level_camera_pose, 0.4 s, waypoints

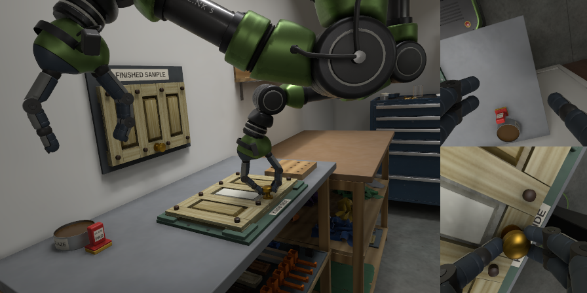R 100 270 761, 21 98 -1, 98 -21 -5, 20, tips 0 -18 145, 12 19 146, -12 20 147. L -191 48 413, 0 100 0, -81 0 -58, 74, tips 0 46 146, 12 -45 147, -12 -45 146. Base. Camera 320, -2 19 98, 100 9 0
R525568440521598499598479495020t500500500i500500500m500500500 L452512353500600500419500442074t500500500i500500500m500500500 B500500500

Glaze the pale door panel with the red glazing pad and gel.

R525568441518598487579478443006t500528486i500479491m500477490 L452512353500600500419499442074m500500501
